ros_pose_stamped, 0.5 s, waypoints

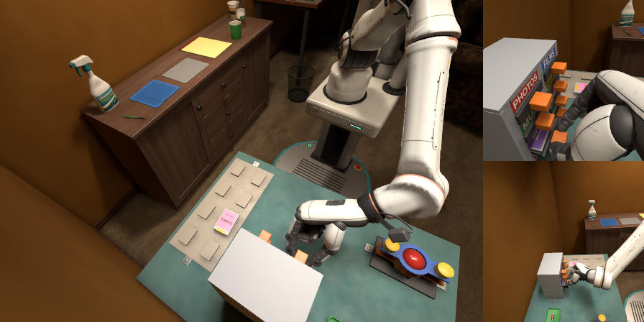R 741 179 116, 60 3 -80, 7 -100 1, 7, tips 21 46 177, 22 85 178, 9 64 89, -14 61 79, -31 59 72. Base. Camera 939 200 719, -46 -43 -78, -61 79 -7
pose: {position: {x: 0.7415, y: 0.1786, z: 0.1161}, orientation: {x: -0.949, y: -0.033, z: -0.314, w: 0.005}}
gripper: {position: 0.0069}
thumb: {thumb_x: 0.0212, thumb_y: 0.0462, thumb_z: 0.1766}
index: {index_x: 0.0221, index_y: 0.0850, index_z: 0.1781}
middle: {middle_x: 0.0092, middle_y: 0.0638, middle_z: 0.0893}
ring: {ring_x: -0.0141, ring_y: 0.0606, ring_z: 0.0794}
little: {little_x: -0.0311, little_y: 0.0593, little_z: 0.0720}
base: {forward: 0.0000, left: 0.0000, turn_left: 0.000}

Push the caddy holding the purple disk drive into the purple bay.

pose: {position: {x: 0.7733, y: 0.1813, z: 0.1180}, orientation: {x: -0.948, y: -0.035, z: -0.317, w: 0.007}}
gripper: {position: 0.0000}
thumb: {thumb_x: 0.0244, thumb_y: 0.0718, thumb_z: 0.1678}
index: {index_x: 0.0260, index_y: 0.0602, index_z: 0.1684}
middle: {middle_x: 0.0091, middle_y: 0.0634, middle_z: 0.0897}
ring: {ring_x: -0.0148, ring_y: 0.0604, ring_z: 0.0797}
little: {little_x: -0.0303, little_y: 0.0587, little_z: 0.0728}
base: {forward: -0.0001, left: -0.0003, turn_left: 0.000}
